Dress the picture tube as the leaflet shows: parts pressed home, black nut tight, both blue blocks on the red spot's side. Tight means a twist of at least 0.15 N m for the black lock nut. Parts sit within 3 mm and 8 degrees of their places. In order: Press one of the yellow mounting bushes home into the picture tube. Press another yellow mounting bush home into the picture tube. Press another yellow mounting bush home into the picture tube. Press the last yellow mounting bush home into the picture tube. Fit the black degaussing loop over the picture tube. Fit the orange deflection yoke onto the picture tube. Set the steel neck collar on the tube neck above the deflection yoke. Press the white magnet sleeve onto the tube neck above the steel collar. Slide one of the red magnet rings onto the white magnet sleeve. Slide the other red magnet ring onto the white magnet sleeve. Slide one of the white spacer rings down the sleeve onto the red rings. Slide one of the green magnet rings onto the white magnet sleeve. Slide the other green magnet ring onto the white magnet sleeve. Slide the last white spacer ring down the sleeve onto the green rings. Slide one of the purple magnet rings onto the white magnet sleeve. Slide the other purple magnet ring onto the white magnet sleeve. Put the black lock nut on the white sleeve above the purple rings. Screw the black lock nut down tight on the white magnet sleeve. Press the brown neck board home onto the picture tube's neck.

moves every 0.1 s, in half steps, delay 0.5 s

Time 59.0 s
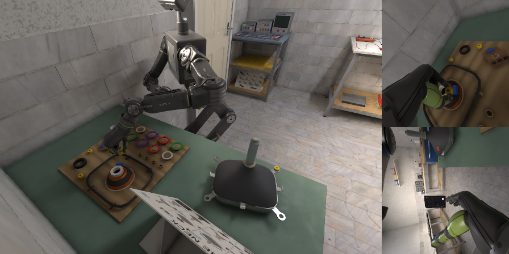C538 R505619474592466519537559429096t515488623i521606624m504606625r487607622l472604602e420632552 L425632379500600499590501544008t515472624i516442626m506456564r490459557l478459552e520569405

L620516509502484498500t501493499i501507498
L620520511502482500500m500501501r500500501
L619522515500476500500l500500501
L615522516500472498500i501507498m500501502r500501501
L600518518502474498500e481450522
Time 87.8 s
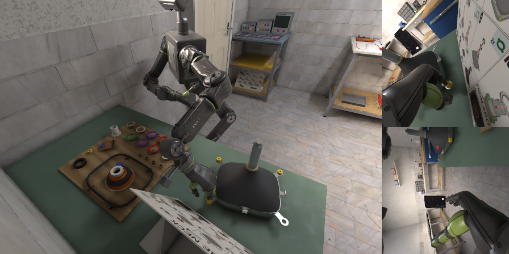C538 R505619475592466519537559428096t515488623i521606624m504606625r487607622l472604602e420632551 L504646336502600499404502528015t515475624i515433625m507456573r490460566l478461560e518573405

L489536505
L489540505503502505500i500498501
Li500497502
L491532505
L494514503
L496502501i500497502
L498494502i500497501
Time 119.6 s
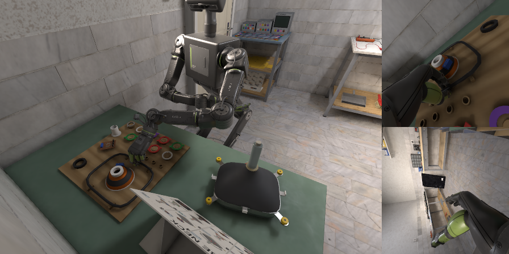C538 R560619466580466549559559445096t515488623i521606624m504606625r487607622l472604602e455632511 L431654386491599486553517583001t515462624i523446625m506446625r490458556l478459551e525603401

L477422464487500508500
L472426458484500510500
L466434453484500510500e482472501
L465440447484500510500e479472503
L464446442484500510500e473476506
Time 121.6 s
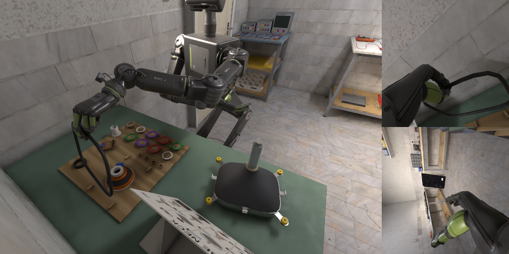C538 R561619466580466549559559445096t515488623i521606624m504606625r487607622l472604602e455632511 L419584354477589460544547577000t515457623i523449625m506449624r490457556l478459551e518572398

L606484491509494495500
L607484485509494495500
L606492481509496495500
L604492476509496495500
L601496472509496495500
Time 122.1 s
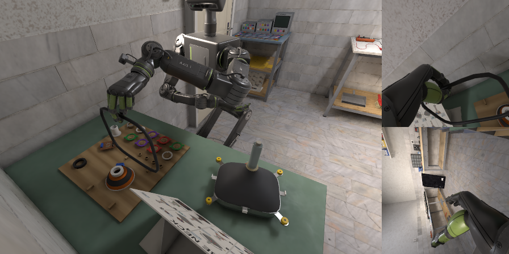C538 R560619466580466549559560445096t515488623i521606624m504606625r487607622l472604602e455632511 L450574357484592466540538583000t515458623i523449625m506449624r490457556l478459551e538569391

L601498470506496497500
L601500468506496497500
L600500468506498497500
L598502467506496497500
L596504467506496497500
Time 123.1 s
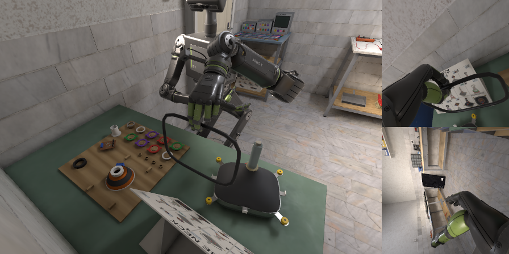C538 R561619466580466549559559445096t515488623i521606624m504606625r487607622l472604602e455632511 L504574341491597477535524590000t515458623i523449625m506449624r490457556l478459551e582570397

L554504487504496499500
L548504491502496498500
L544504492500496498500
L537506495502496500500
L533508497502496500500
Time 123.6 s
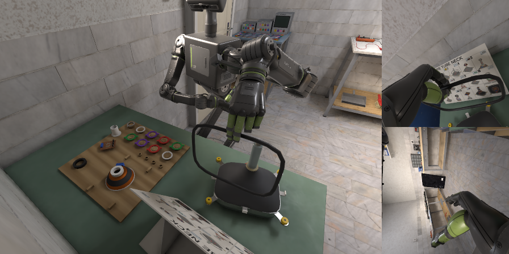C538 R561619466580466549559559445096t515488623i521606624m504606625r487607622l472604602e455632511 L527576334493598481532520593000t515458623i523449625m506449624r490457556l478459551e593570403

L526512500
L520514503
L510508503
L504498503500498500500
hold
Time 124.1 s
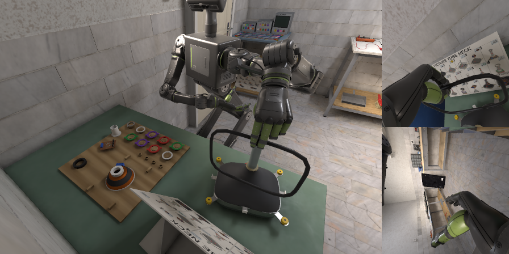C538 R561619466580466549559559445096t515488623i521606624m504606625r487607622l472604602e455632511 L538578331494598483529518594000t515458623i523449625m506449624r490457556l478459551e599569408

hold
hold
hold
L504502527500486500500
L511508552500474500500
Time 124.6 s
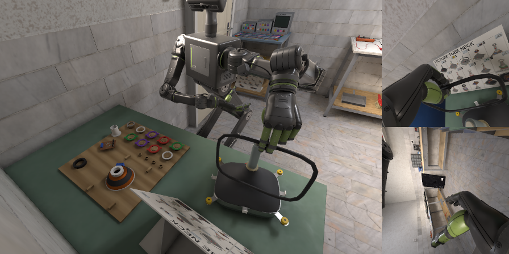C538 R561619466580466549559559445096t515488623i521606624m504606625r487607622l472604602e455632511 L542581331495598483528518594000t515458623i523449625m506449624r490457556l478459551e602569410

L520512575500470500500e534500531
L524512588500474500500
L527508595502484500500
L527510595
L525518592
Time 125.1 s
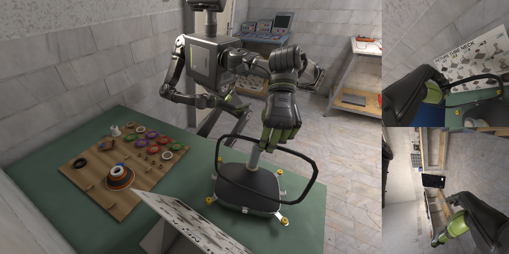C538 R561619466580466549559560445096t515488623i521606624m504606625r487607622l472604602e455632511 L542582334496598483521518596000t515458623i523449625m506449624r490457556l478459551e605568412

L522532586
L518552571e535508566
L513570554e532512561
L505582533
L500590514
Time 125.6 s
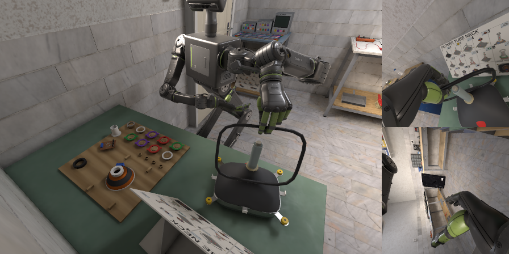C538 R561619466580466549559559445096t515488623i521606624m504606625r487607622l472604602e455632511 L550587360499598482506518598000t515458623i523449625m506449624r490457556l478459551e617568427

L497594506
L498592502e502504502
L498588502e501510496
L496582501
L496568501
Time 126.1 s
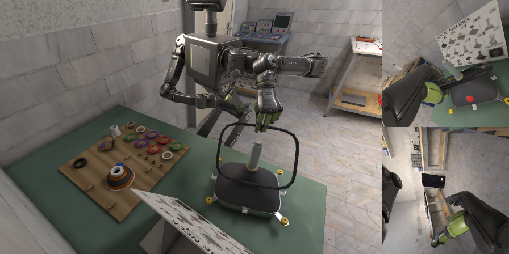C538 R561619466580466549559559445096t515488623i521606624m504606625r487607622l472604602e455632511 L554604373499598483506518598000t515457623i523449625m506449624r490457556l478459551e624569441

L496554499
L498546498
L498540498
L496522499
L498506500
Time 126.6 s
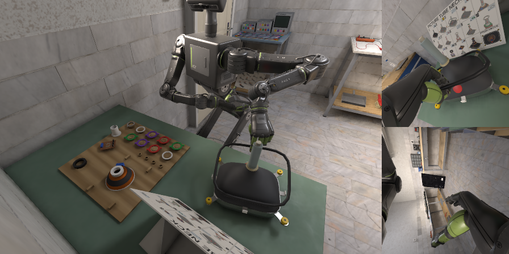C538 R561619466580466549559560445096t515488623i521606624m504606625r487607622l472604602e455632511 L554631373499599483506517598000t515457623i523449625m506449624r490457556l478459551e623570439

hold
hold
L498496502
hold
hold
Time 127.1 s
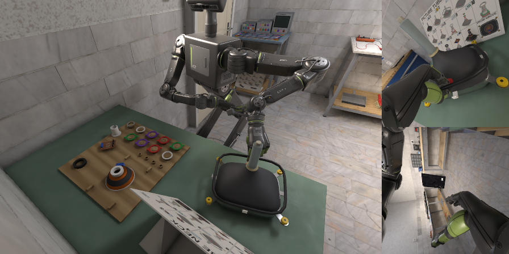C538 R561619466580466549559559445096t515488623i521606624m504606625r487607622l472604602e455632511 L554640372499598483506517598000t515457623i523449625m506449624r490457556l478459551e622571435

L496498499
hold
hold
hold
L495498503
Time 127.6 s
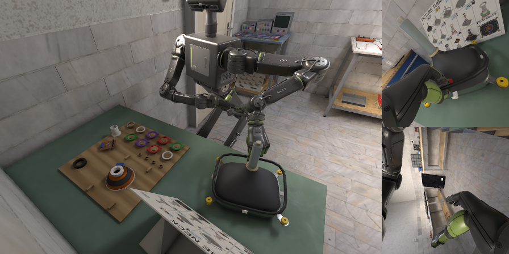C538 R561619466580466549559559445096t515488623i521606624m504606625r487607622l472604602e455632511 L554640372499599483506517598000t515457623i523449625m506449624r490457556l478459551e622571435

L494498503
L494496503
hold
hold
hold
Lt500496499i500502499m500501499
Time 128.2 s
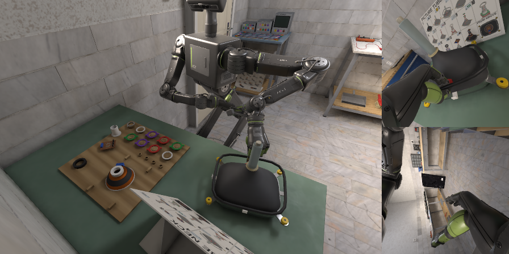C538 R561619466580466549559559445096t515488623i521606624m504606625r487607622l472604602e455632511 L553640372499599483506517598000t515457623i523449625m506449624r490457556l478459551e621571434

Lt500499500i500501500m500501500
Lt500502500i500498500m500498500
Lt500511500i501489500m500488500r500501502l500501502
Lt500516501i501485501m500483501r500502506l501502505
Lt500517500i500486500m500485501r500501504l500501504
L498500500t500512500i500489501r500503504
Lt500504500i500489501m500495501r500502504l500500502
L498500498t500499500i500489501m500496501
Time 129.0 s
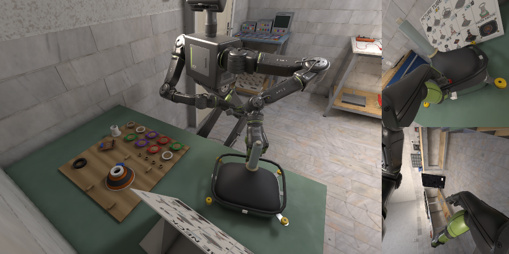C538 R561619466580466549559559445096t515488623i521606624m504606625r487607622l472604602e455632511 L553640373499599483506517598007t515465624i524443625m506442624r490458557l478459552e621571434

Li501489502m500496502
Lt500498500i501489502m500496501r500500502l500500502
L498496498i501488502m501496501r500499502
L500490500i501488502m501496501
L500482502i502488502m500498501l501500501
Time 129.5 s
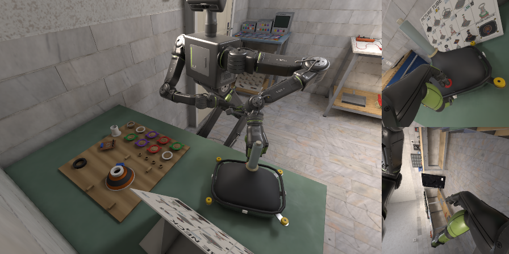C538 R561619467580466549559559445096t515488623i521606624m504606625r487607622l472604602e455632511 L553639373499599483506517598028t515477624i523435624m506432624r490461564l478460557e621571435

L498466502m500501500
L492446501500500502500i501499500m500502499e506502515
L466442497501500504500i499507499
L422456491505500511500i499508500
L405476489505502511500
L419490489505502509500i500503500
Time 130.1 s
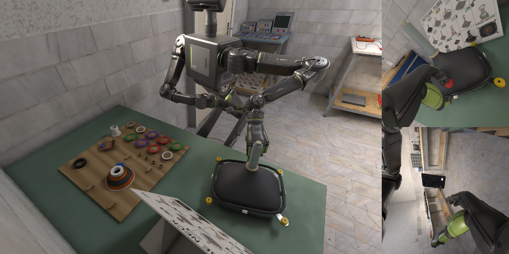C538 R561619466580466549559559445096t515488623i521606624m504606625r487607622l472604602e455632511 L553635373499598483506517598035t515476624i525422626m507428626r490460566l479460559e622570436

L446496494503500506500
L478496501
hold
hold
hold
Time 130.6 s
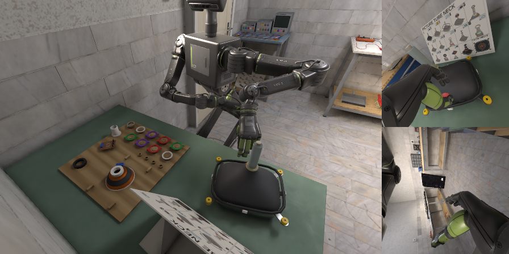C538 R561619466580466549559559445096t515488623i521606624m504606625r487607622l472604602e455632511 L535626371491599486506514599030t515476624i524430626m507430625r490460566l479460559e614572423

hold
hold
L500500502
L500502502
hold
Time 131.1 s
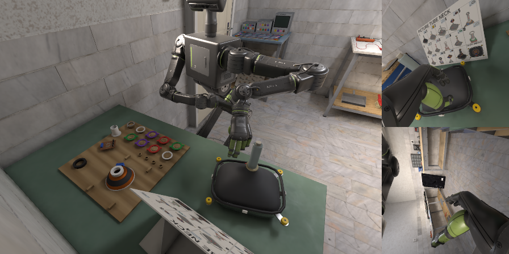C538 R561619466580466549559559445096t515488623i521606624m504606625r487607622l472604602e455632511 L532626371490599487505514599030t515476624i524431626m507430625r490460566l479460559e613572421

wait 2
L506492503500512500500t500513501i500487500m500488501
L514488504500524498500t500520501i500480500m500481501
L519492511501528496500t500518500
L522496517501530496500e531500551
L523502521501532496500
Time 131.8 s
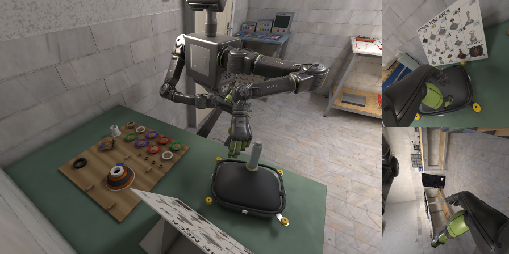C538 R561619466580466549559559445096t515488623i521606624m504606625r487607622l472604602e455632511 L532626371490599487505514599030t515476624i524431626m507430625r490460566l479460559e613572421

L525506524501532496500t500501500
L526510528501532496500
L526516530501532496500
L526520532501532496500
L526522534501530496500
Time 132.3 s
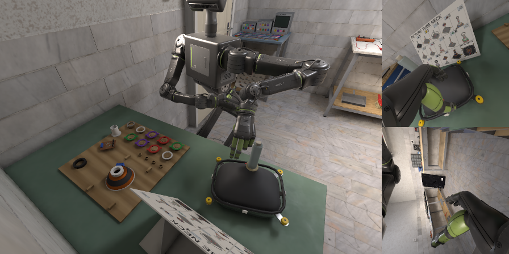C538 R561619466580466549559559445096t515488623i521606624m504606625r487607622l472604602e455632511 L537625374490599490528513595069t515495625i524411626m507411626r490460566l479460559e621571433

L525526536501530496500e505472533
L523532536499530494500e505466525
L516542529499524496500e501476508
L509552519498516498500e495498491
L503554508500508498500e498522486
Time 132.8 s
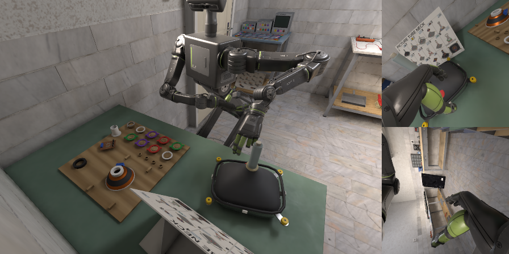C538 R561619466580466549559559445096t515488623i521606624m504606625r487607622l472604602e455632511 L545629382491599493556511582070t515496625i524411626m507411626r490460566l479460559e626564446

L498548502
L495526493
L495506489
L496498487
L495496489
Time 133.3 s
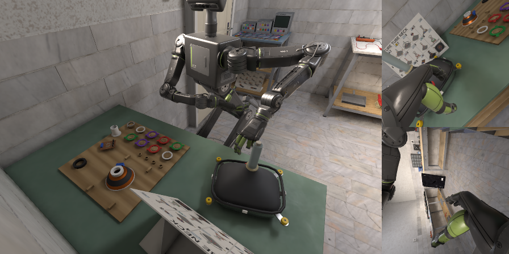C538 R561619466580466549558560445096t515488623i521606624m504606625r487607622l472604602e455632511 L551643389493600494573509568070t515496625i524411626m507411626r490460566l479460559e626562448

L497482506
L501468518
L501454518
L499452510
L497470504
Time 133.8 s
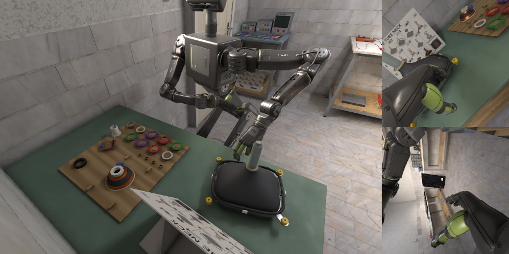C538 R561619466580466549559559445096t515488623i521606624m504606625r487607622l472604602e455632511 L550646387493600494573509568070t515496625i524411626m507412626r490460566l479460559e625564444

hold
hold
hold
L498494500t500506500i500493500m500493500
L496488499t500509500i500490500m500490500
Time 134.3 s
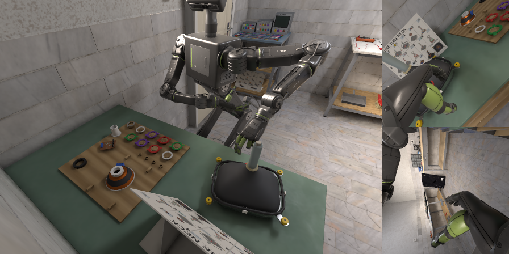C538 R561619467580466549559559445096t515488623i521606624m504606625r487607622l472604602e455632511 L551637389493600494573509568070t515496625i524411626m507411626r490460566l479460559e625557449

hold
hold
hold
hold
Li499500500m499501499
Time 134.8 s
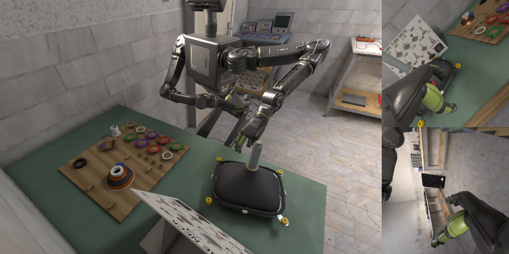C538 R561619466580466549559559445096t515488623i521606624m504606625r487607622l472604602e455632511 L551636389493600494573509568077t515499625i524407626m507407626r490460566l479460559e625556449

Lt500502500i497498500m498516497
Lt500504499i494495499m498538484
Lt500506499i493494499m500549461
Lt500505499m501535456
Li497499499m502515468
hold
Lm500501495
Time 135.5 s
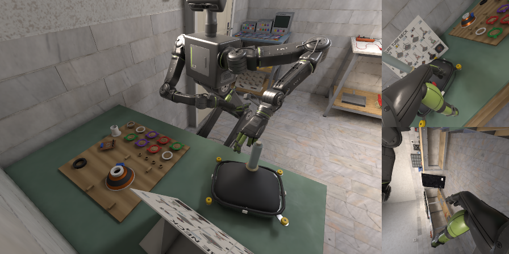C538 R561619466580466549559559445096t515488623i521606624m504606625r487607622l472604602e455632511 L551635389493600494573509568086t515506625i522399626m505412624r490460566l479460559e625556449

Li500496499
L488496496t500491501i500504500
L463494487502498502500i500504500
L433494474506494503500t500492501i500504500
L406494467508492503500t500495500e474554410
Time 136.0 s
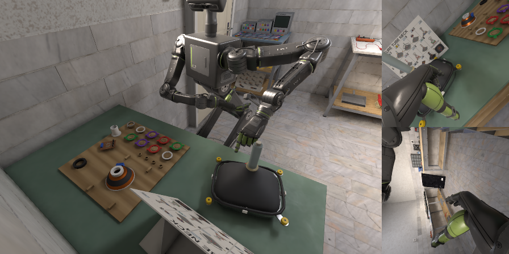C538 R561619466580466549559559445096t515488623i521606624m504606625r487607622l472604602e455632511 L551635389493600494573509568069t515512623i515399625m506457575r490460566l479460559e625556449

L388494464509488505500i500497498e457554393
L384494465509486507500i500495498e439546390
L381496467507484507500t500496501i500496499r500500499
L381496471507482507500t500500501i500493498r499500500
L381498473509482509500t500501500i500496498r499500500
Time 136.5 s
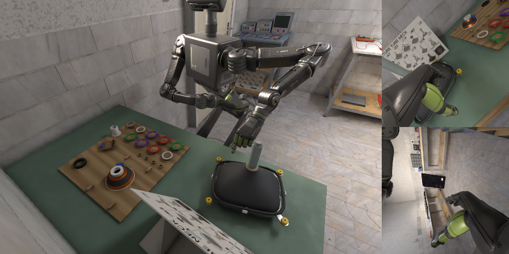C538 R561619466581466549558559445096t515488623i521606624m504606625r487607622l472604602e455632511 L537634384491600498570508571055t515502624i515407627m506457574r490460566l479460559e622564437

L378500475509480509500r500500501
L380500477507478509500
L380500479507478511500
L379502481507476511500e388508450
L381504483507474511500t500498500i500493498e386508462
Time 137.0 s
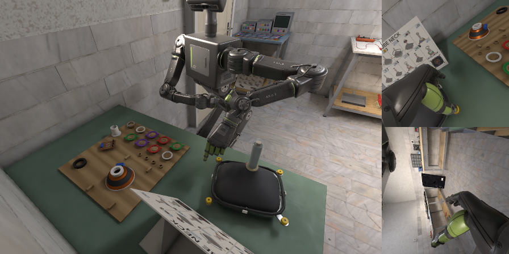C538 R561619466580466549559559445096t515488623i521606624m504606625r487607622l472604602e455632511 L508634376485599504559506580053t515499625i515406627m506457574r490460566l479460559e600572408

L381500485504472513500t500494501i500498500m500500499r500500498l500500499
L380504489506470513500t500489501i500503501m500500497r500500497l500500497
L380504489506470515500t500489500i500506501r500500497
L380504491504468515500t500492500i500506501m500500497r500500497l501499497
L382502491504466515500t500509499i500490498m500500503r500500502l501500502e372518516
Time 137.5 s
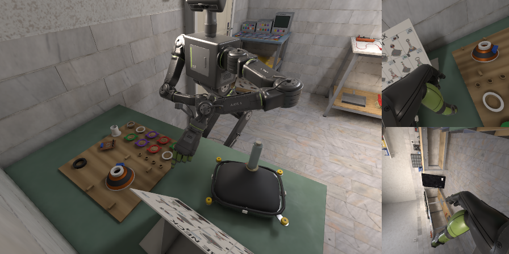C538 R560619466580466549559559445096t515488623i521606624m504606625r487607622l472604602e455632511 L474635370474596507540504591053t515500624i515407627m506457574r490460567l479460559e569576393

L386502494502466516500i499490497l500501503e375518527
L396500495500466516500e384518536
L419502499500472514500e408516536
L447498501501482510500
L478498501t500501500i500496498
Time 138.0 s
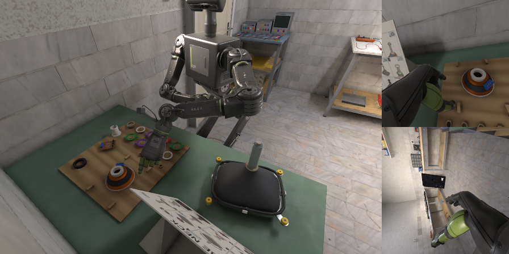C538 R560619466580466549559559445096t515488623i521606624m504606625r487607622l472604602e455631511 L440637366461592504512501599038t515488625i516413628m506457571r490460563l479460556e535582393

L496496501500498502500t500499500i500493498
Lt500494501i500498500m500500499r500500499
Lt500489501i500503501m500500497r500500497l501499498
Lt500489500i500506501l501499497
Lt500493500m500500497r500500497
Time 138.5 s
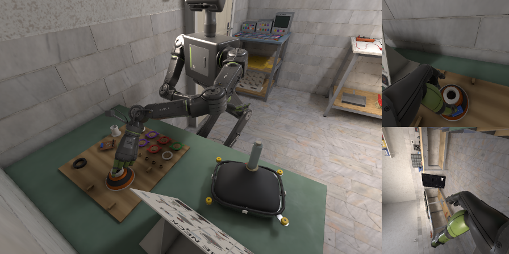C538 R560619466580466549559559445096t515488623i521606624m504606625r487607622l472604602e455632511 L417637365451587494488500599052t515499624i515407627m506457574r490460566l478461559e514585401

L501498504t500510499i500490497m500500502r500500502l500501502
Li500490497r500500503l500501503
hold
L502496502i500496498
Li500496498
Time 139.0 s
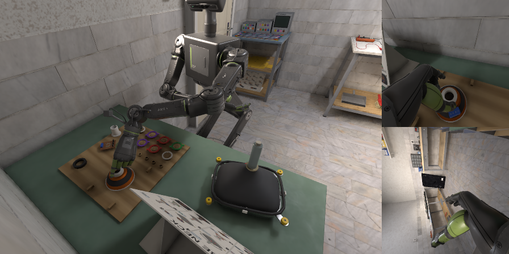C538 R560619466580466549559559445096t515488623i521606624m504606625r487607622l472604602e455632511 L417637365450587494488500599039t515489625i515411628m506457572r490460563l479460557e514585401

Li500496498
Lt500498500i500493498
Lt500494501i500497500m500500499r500500499l500500499
Lt500489501i500503501m500500497r500500497l501500497
Lt500489501i500506501
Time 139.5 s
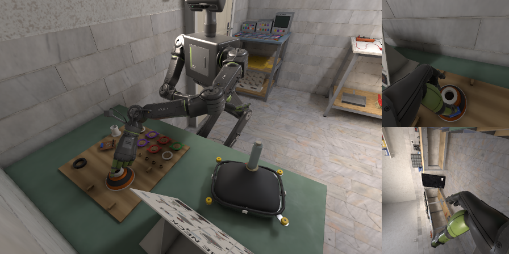C538 R560619466580466549559559445096t515488623i521606624m504606625r487607622l472604602e455632511 L418637365450587494488500599053t515500624i515407627m506457574r490460566l479461559e514585400

Li500506501m500500497r500500497l501499497
L499498504t500501499i500496498m500500503r500500503l500500503
L499504506i500501498
L501512506500502500500i500502498
L501514506i500507499
L499514504t500496500i499500500
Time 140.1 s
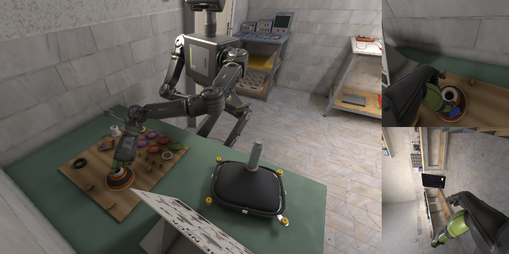C538 R560619466580466549559559445096t515488623i521606624m504606625r487607622l472604602e455632511 L418637365450587494488500599039t515488625i515411628m506457570r490460562l479461556e514585400

L499512504t500491500i500504501m500500497r500499498l500500498
L499512504498502500500t500498500i500502500m501500500r500499500l500500499
L499512504t500496500i500508500m500500499r500500499
L502514502500500500500t500494500i500510499m500500497r500500497l500500498
L502514502t500505500i500499499m500500501r500500501l500500501
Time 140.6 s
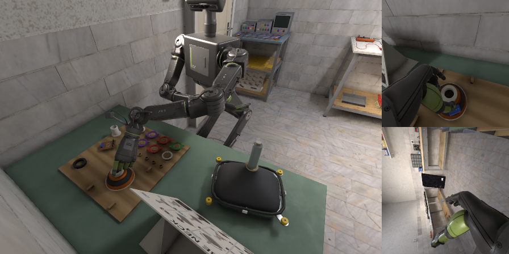C538 R560619466580466549559559445096t515488623i521606624m504606625r487607622l472604602e455632511 L418641366450587495489499599039t515489624i515413626m506457574r490460566l479461560e514587401

L500510502m500500502
L500506502t500508500i500493500
Lt500503500i500498500
hold
hold
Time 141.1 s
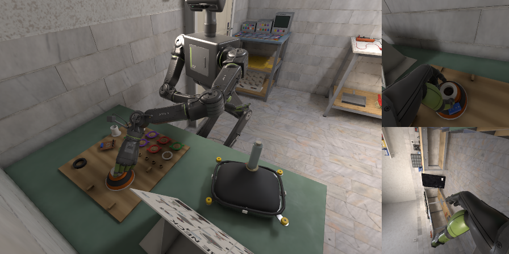C538 R560619466580466549559559445096t515488623i521606624m504606625r487607622l472604602e455632511 L418645366450587495489500599033t515486624i515420625m506457573r490460565l479461559e514589401

hold
Lt500498500i500502500
Lt500494500i500505500
Li500505500
Li500505500
Lt499497500i500505500
Lt499497500i500505500
Lt499496500i500499500
Lt500499500i500501500
